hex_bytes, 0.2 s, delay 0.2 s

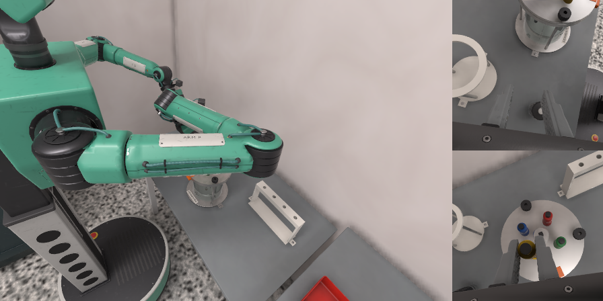R -34 553 677, 55 81 22, 37 0 -93, 20. L -166 621 907, 41 82 -40, -71 1 -71, 36. Base. Camera 895, 8 67 74, 99 -12 0

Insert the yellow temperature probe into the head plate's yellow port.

71F7FB932800800800E93800800800800800800ABD800800800
